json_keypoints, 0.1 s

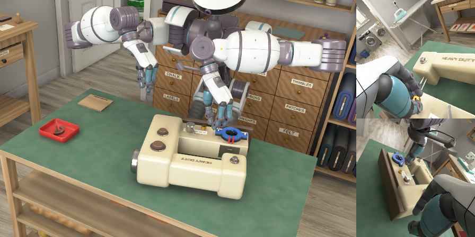R 687 -70 204, 0 -1 -100, 46 89 0, 5, tips 22 40 153, 24 77 155, 9 54 93. L 721 220 160, 1 1 -100, -40 -92 -1, 7, tips 22 -44 153, 34 -72 155, 9 -73 155. Base. Camera 1873 537 874, -80 -31 -52, -41 91 8
{"right": {"points": [686.7, -69.4, 324.2, 681.4, -81.1, 204.3, 693.0, -58.9, 204.2], "thumb": [21.7, 40.1, 153.0], "index": [23.5, 76.8, 155.3], "middle": [8.7, 54.4, 92.8]}, "left": {"points": [719.9, 219.7, 280.2, 715.3, 207.9, 160.1, 726.1, 233.0, 160.4], "thumb": [21.9, -44.5, 153.2], "index": [33.8, -71.6, 154.8], "middle": [8.6, -72.8, 154.8]}, "base": [0.0, 0.0, 0.000]}

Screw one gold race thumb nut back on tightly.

{"right": {"points": [686.3, -69.3, 324.8, 681.0, -80.9, 204.8, 692.7, -58.7, 204.7], "thumb": [21.9, 40.2, 153.0], "middle": [8.7, 54.5, 92.3]}, "left": {"points": [711.7, 225.3, 284.2, 711.2, 218.3, 164.0, 710.4, 238.2, 164.5], "thumb": [22.6, -55.1, 150.3], "index": [32.8, -66.7, 153.3], "middle": [8.3, -67.1, 152.7]}}
